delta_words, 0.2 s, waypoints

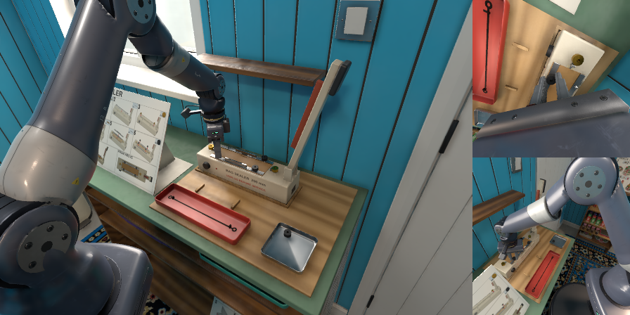R -88 495 714, 0 100 1, -11 -1 99, 19. Base. Camera 600, -3 59 81, 100 6 0

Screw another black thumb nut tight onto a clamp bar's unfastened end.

R right 0 cw 29 close 4 B500500500
